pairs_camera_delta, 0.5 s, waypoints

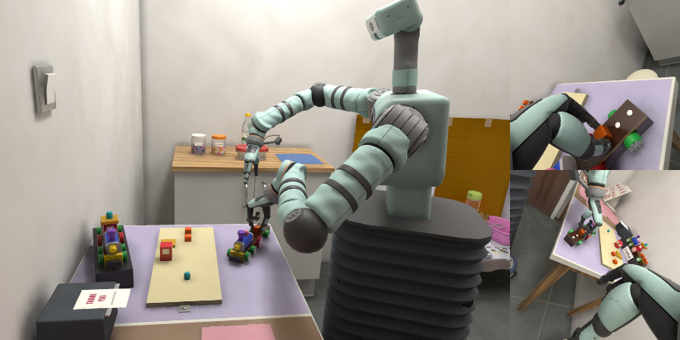R -14 27 1392, -5 96 29, -37 25 -89, 61, tips 13 -11 103, 13 89 104, 6 36 62. L 6 168 1150, -5 96 27, 93 14 -34, 7, tips 13 -25 105, 13 -52 106, 5 -37 54. Base. Camera 517, 5 -96 -27

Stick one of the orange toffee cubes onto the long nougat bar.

R: position x=+0 y=+0 z=+0 rotation rx=+0.1 ry=+0.0 rz=+0.0 grip=-1 thumb thumb_x=+0 thumb_y=+0 thumb_z=+0 index index_x=+0 index_y=-1 index_z=+0 middle middle_x=+0 middle_y=+1 middle_z=-1 | L: position x=+1 y=+1 z=+1 grip=+4 thumb thumb_x=+0 thumb_y=+3 thumb_z=+0 index index_x=+0 index_y=-3 index_z=+0 middle middle_x=+0 middle_y=+0 middle_z=+0 | base forward=+0 left=+0 turn_left=+0.0
